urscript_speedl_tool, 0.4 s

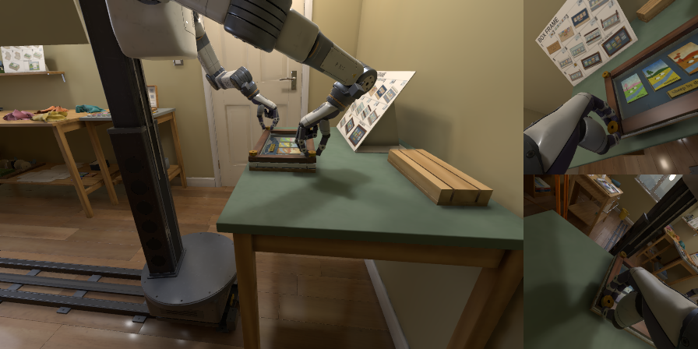R 140 215 655, 0 100 -1, -99 0 16, 17, tips 15 30 124, 24 62 125, 6 62 125, -10 40 60, -21 40 54. L 21 217 1021, 0 100 1, -100 0 -5, 17, tips 16 -29 124, 24 -61 125, 7 -62 125, -10 -40 60, -21 -39 54. Base. Camera 1078, -1 40 92, 100 3 0

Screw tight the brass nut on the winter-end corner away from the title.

speedl(in_tool([-0.002, 0.000, 0.000, -0.01, 0.00, 1.94]), a=5) # right
rq_move(249) # right
set_thumb([0.000, 0.000, 0.000]) # right
set_index([0.000, 0.000, 0.000]) # right
set_middle([0.000, 0.000, 0.000]) # right
set_ring([0.000, 0.001, -0.004]) # right
set_little([-0.001, 0.002, -0.002]) # right
speedl(in_tool([0.000, 0.003, 0.002, -0.01, 0.00, 1.93]), a=5) # left
rq_move(248) # left
set_thumb([0.000, 0.000, 0.000]) # left
set_index([0.000, 0.000, 0.000]) # left
set_middle([0.000, 0.000, 0.000]) # left
set_ring([0.000, -0.001, -0.003]) # left
set_little([-0.001, -0.003, -0.006]) # left
set_base([0.000, 0.000, 0.000])
